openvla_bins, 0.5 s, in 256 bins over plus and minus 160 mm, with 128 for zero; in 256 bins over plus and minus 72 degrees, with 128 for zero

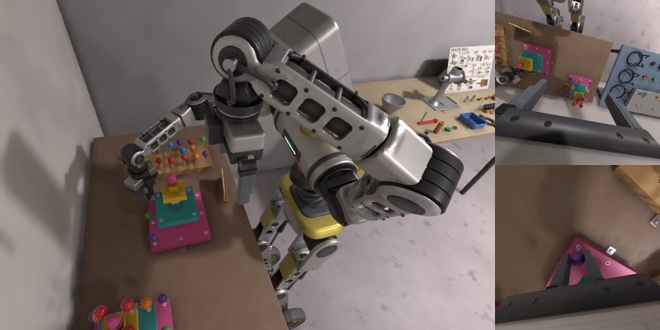R -376 115 1078, -2 71 71, 47 -62 63, 26. L -24 8 490, -9 70 71, 29 70 -65, 110. Base. Camera 962, 9 -70 -71

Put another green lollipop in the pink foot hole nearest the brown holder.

129 118 118 128 128 128 96 128 128 128 128 128 128 255 128 128 128
